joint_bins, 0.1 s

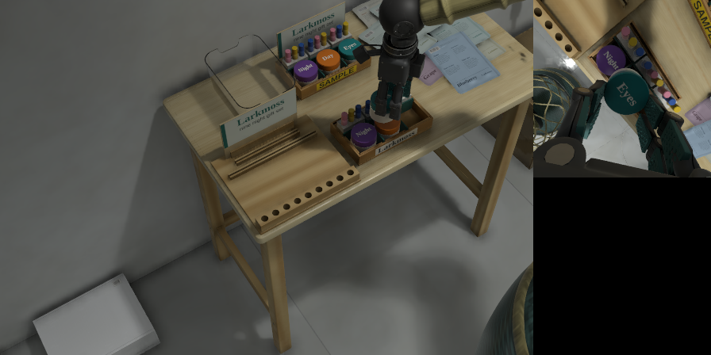R joints 124 25 57 104 -63 -67 19, 704 -14 143, 0 1 -100, 72 -69 0, 53. Torso joints 441. Camera -190 521 1324, 56 -16 -81, -35 -93 -6

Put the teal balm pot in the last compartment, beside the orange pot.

129 134 126 128 127 127 123 104 126
